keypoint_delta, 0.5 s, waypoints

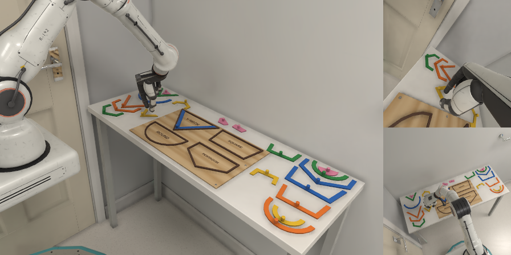R -161 628 1244, 5 100 6, -58 -1 81, 5, tips 21 47 176, 22 86 178, 9 61 106, -14 57 94, -30 56 84. Base. Camera 690, 2 51 86, 100 -3 0

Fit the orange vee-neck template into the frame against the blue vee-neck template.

R380507599493501485485501491t500500500i500500500m500500500r500501499l500500500 B500500500
